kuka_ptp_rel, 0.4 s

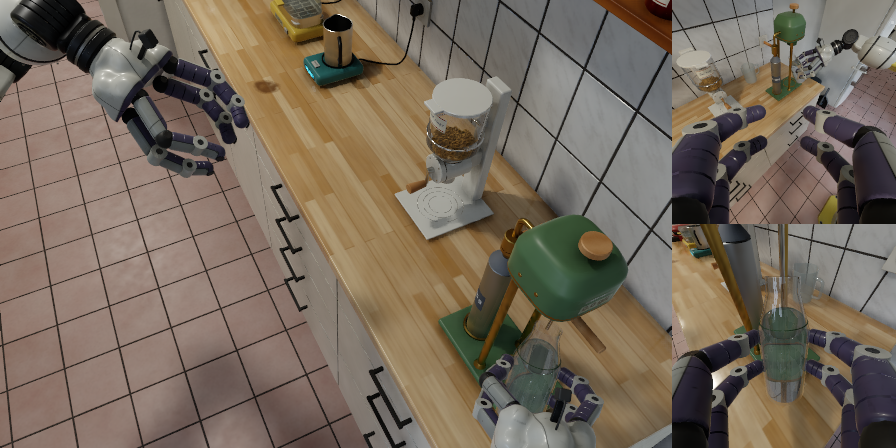R joints 86 27 -72 42 118 -58 38, 1109 -237 141, 46 71 -54, 84 -55 0, 73, tips 29 -49 235, 29 50 234, -29 50 234, -29 -49 234. L joints 106 61 -64 119 -86 68 -64, 683 252 434, 64 -53 -56, -63 -77 0, 60, tips 30 43 234, 29 -43 235, -29 -43 234, -29 43 234. Torso joints 547. Camera 649 -522 1116, 19 60 -78, 95 -32 -1

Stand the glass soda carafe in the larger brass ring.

R: PTP_REL {A1 -6.27, A2 0.13, A3 6.52, A4 1.40, A5 5.85, A6 6.65, A7 -8.34}
R: GRIP(58.6)
L: PTP_REL {A1 -0.13, A2 0.12, A3 -0.04, A4 0.20, A5 -0.11, A6 -0.13, A7 0.07}
L: GRIP(60.6)
SET_torso({t1 1.9})
